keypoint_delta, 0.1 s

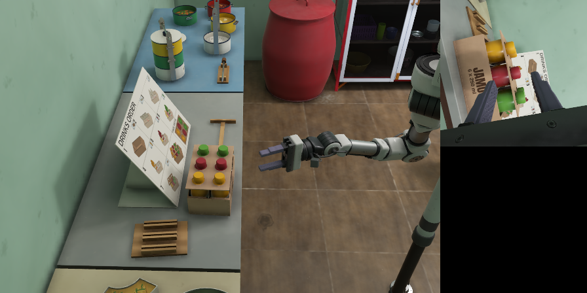R 103 936 1016, -95 0 -32, 0 -100 -1, 50. Base. Camera 1065, -2 65 76, 100 3 0

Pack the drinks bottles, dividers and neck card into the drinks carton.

done
